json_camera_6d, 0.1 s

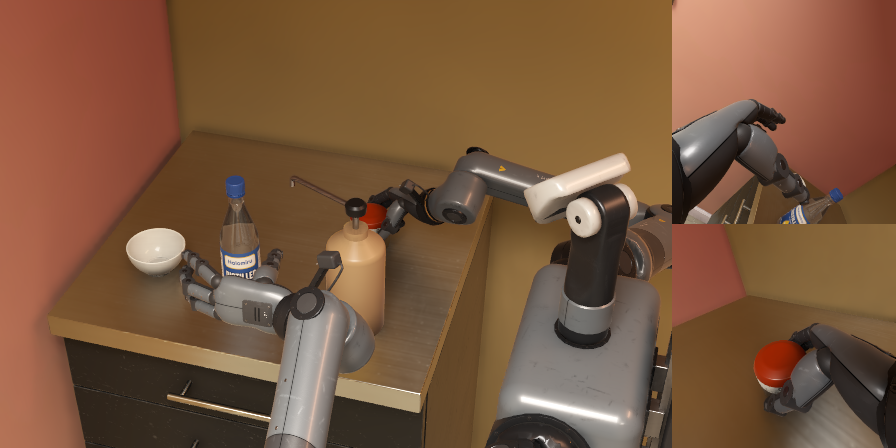R 62 11 2045, -67 63 39, -8 -58 81, 68, tips 17 4 124, 27 87 125, 6 88 124, -13 40 67. L -139 50 1496, -22 -43 87, 98 -9 20, 96, tips 17 13 122, 29 -106 124, 6 -107 125, -18 -107 121. Camera 1244, -1 -81 -59
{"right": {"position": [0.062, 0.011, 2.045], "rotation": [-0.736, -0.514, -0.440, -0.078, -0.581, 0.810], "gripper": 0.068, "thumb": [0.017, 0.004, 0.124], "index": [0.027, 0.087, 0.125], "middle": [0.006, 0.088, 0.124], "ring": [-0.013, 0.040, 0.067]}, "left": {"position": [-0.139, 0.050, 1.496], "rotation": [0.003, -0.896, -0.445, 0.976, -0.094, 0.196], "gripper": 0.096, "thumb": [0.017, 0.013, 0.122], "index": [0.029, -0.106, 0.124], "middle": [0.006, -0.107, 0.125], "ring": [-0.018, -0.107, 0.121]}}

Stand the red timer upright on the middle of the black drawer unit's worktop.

{"right": {"position": [0.062, 0.011, 2.044], "rotation": [-0.736, -0.514, -0.440, -0.078, -0.581, 0.810], "gripper": 0.050, "thumb": [0.019, 0.032, 0.122], "index": [0.026, 0.074, 0.125], "middle": [0.006, 0.076, 0.123], "ring": [-0.013, 0.040, 0.064]}, "left": {"position": [-0.139, 0.050, 1.496], "rotation": [0.003, -0.896, -0.445, 0.976, -0.094, 0.196], "gripper": 0.096, "thumb": [0.017, 0.013, 0.122], "index": [0.029, -0.106, 0.124], "middle": [0.006, -0.107, 0.125], "ring": [-0.018, -0.107, 0.121]}}
